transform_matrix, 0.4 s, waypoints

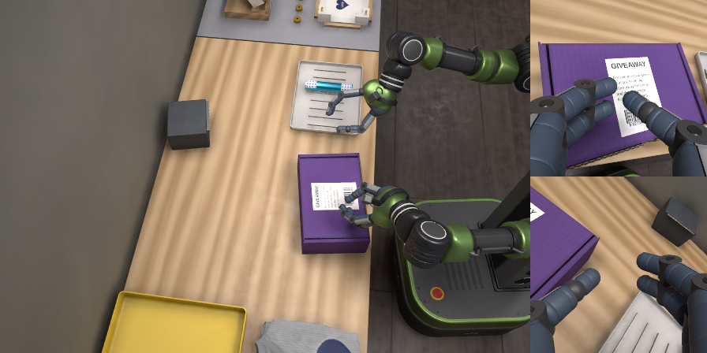R 547 -128 162, 84 19 -51, 46 -74 49, 33, tips 0 -26 146, 12 24 147, -12 24 147. L 540 108 150, 62 -40 -68, -30 -92 26, 6, tips 0 13 146, 12 -10 147, -12 -10 146. Base. Camera 717 606 1186, 1 -49 -87, -100 2 -3
right matrix: 0.286 0.458 0.842 0.547 0.642 -0.743 0.187 -0.128 0.711 0.487 -0.507 0.162; gripper: 0.033; thumb: 0.000 -0.026 0.146; index: 0.012 0.024 0.147; middle: -0.012 0.024 0.147
left matrix: 0.725 -0.298 0.621 0.540 -0.037 -0.918 -0.396 0.108 0.688 0.264 -0.676 0.150; gripper: 0.006; thumb: 0.000 0.013 0.146; index: 0.012 -0.010 0.147; middle: -0.012 -0.010 0.146
base: 0.000 0.000 0.000

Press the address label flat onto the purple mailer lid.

right matrix: 0.324 0.451 0.832 0.553 0.588 -0.785 0.196 -0.141 0.741 0.425 -0.519 0.164; gripper: 0.035; index: 0.012 0.025 0.147; middle: -0.012 0.025 0.147
left matrix: 0.622 -0.286 0.728 0.552 -0.084 -0.950 -0.302 0.178 0.778 0.127 -0.615 0.160; gripper: 0.021; thumb: 0.000 0.020 0.146; index: 0.012 -0.018 0.146; middle: -0.012 -0.018 0.146
